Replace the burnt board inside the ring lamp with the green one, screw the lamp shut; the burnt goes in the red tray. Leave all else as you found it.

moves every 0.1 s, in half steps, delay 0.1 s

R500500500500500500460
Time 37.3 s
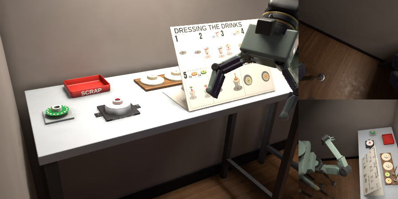C526 R542557361463583459421495561120e603556451

R505502512499512494460
R517506533499532485460
R528510554501554478460
R536516571505570472460
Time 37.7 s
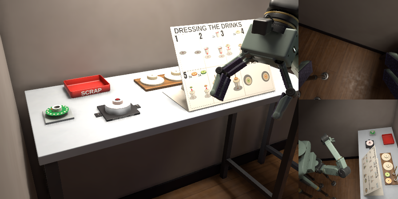C526 R546558367463587467436502577096e612552451

R538518579507580473460
R540518582510586476461
R540516580510586484500
R540518580511586490500e598458454
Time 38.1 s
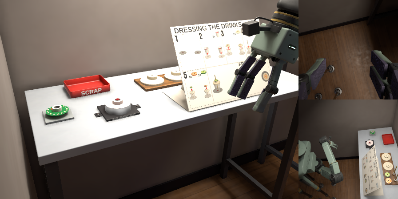C526 R554562384466594495493503600060e635541444

R542518580509586496500e592468450
R542516582508588502500e592474444
R540514582506588510500e590482442
R539512584503588515500e586490441
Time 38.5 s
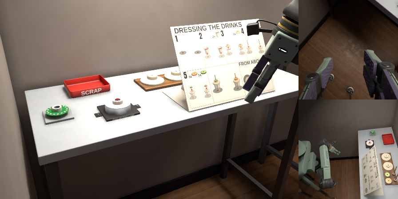C526 R563566404470593524562500579048e655536433

R540512582497584520500e566514465
R539512584494584523500e557528477
R535510576490576524500e554524474
R529506560489560520500e546516470
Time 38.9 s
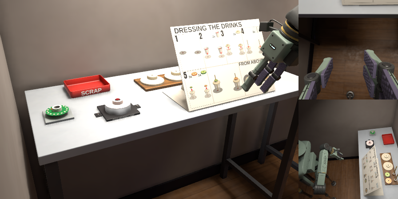C526 R570568420472590534592514536048e669540426

R518502537493538513500
R508500518
R501498504501504502500
R500500500
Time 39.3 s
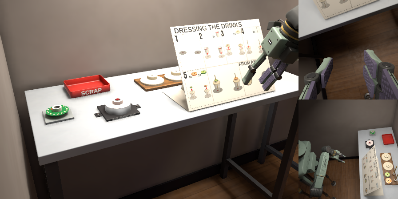C526 R573568425473589536596521520048e673541423

hold
Re492510515
Re483524535
Re475532545
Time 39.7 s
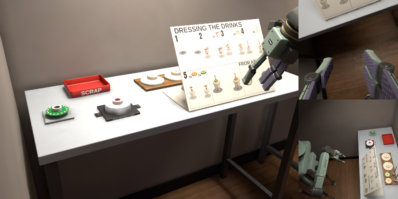C526 R573568425473589536596521520048e672544426

Re479526536
hold
hold
hold
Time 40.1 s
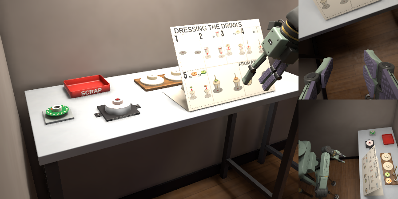C526 R573568425473589536596521520048e669547431

B505504503
B514510509
B524518515
B532524520
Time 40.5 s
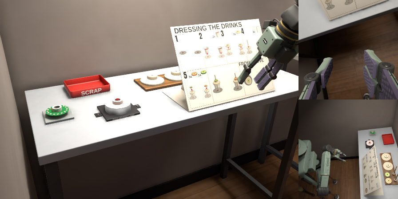C526 R565568425472589536595521522048e660547434

B539530525
B545535529
B549538532
B552541533
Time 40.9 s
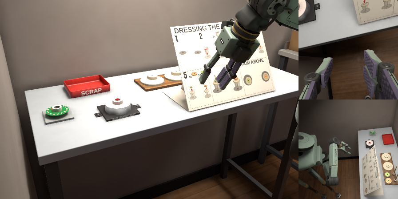C526 R529568425469589533593521531048e629547442

B553542534
B553541534
B550539533
B547536531
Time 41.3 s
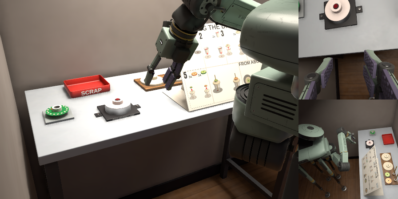C526 R497568423466589530590521539048e589547448

B541532527
B536528523
B529522518
B520515513
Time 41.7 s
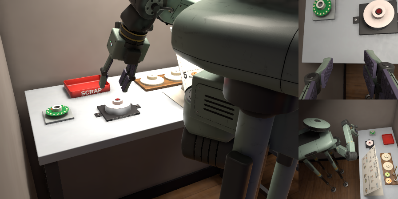C526 R471569418464589527587521545048e562547450

B511508507
hold
hold
hold
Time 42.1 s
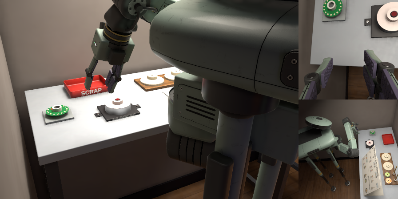C526 R467568417464589527586521546048e557547451

hold
hold
R497504520493518504500
R496508542484536508500
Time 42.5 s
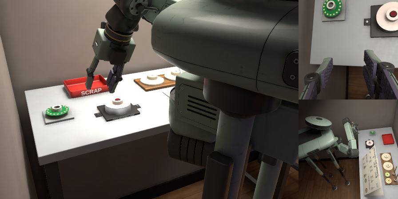C526 R467569419464589527588523542048e558547450

R499508565473554508500
R502506579468564507500
R504504583467570502500
R506504584466570498500e507486489
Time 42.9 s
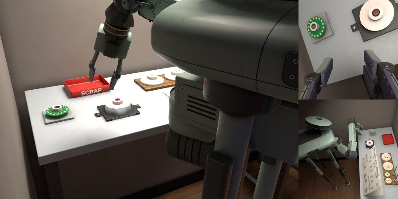C526 R467570436473594520594530486048e564547447

R507506582467570492500e492478492
R507510580468572486500e481470493
R507518574471572483500e464488512
R507528565476568480500e460502521
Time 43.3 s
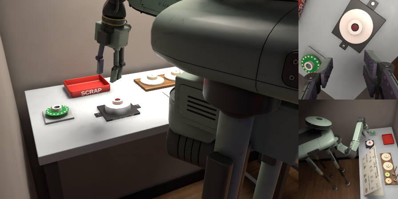C526 R468572451488599508579514441048e560543447

R503536546482556481500e468500515
R503534523489540487500
R502520507496522493500
R500508502
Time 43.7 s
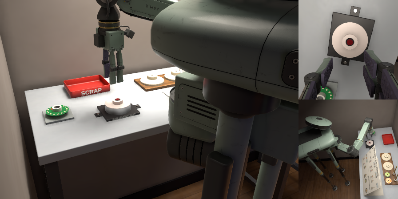C526 R469579458500600500557500418048e555543449

hold
hold
R512514503500500500497
R521532507
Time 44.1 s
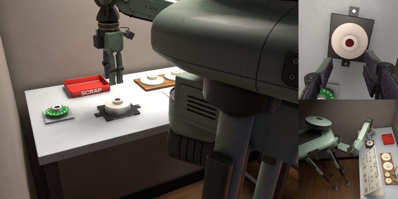C526 R470581458500600500557500418047e556543449

R519550507
R513562505
R506564501
R502558500
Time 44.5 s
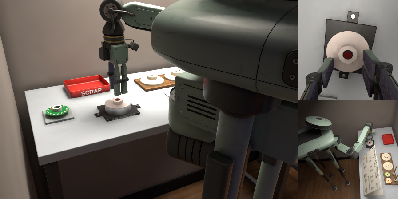C526 R472592459500600500557500418045e560549450

R500540500
R500522500
R500510500
hold
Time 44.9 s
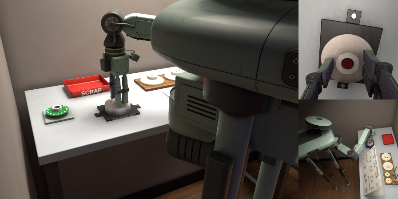C526 R472598459500600500557500418045e561552451

hold
R500500500500500500460
R500500500500500500460
R500500500500500500460
R500500500500500500460
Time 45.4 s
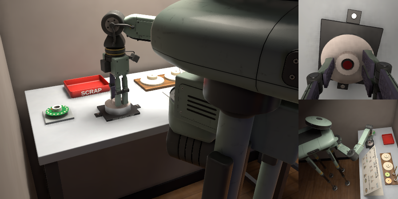C526 R472598459500600500557500418035e561552451

hold
hold
hold
hold
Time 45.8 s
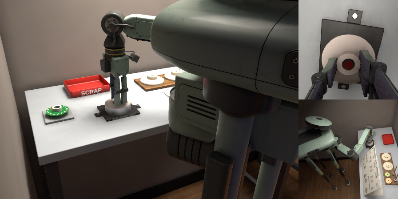C526 R472598460500600500557500418034e561552451

R503500497500454500500e497528512
R503500497500410500500
R502500499500390500500e498520508
R502500499500390500500e500506502
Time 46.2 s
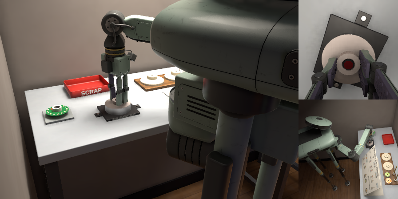C526 R472598459500600500585500448034e560557453

R502500499500388500500e499494498
R502500499500388500500
R500500498500390500500e500496498
R500500498500390498500
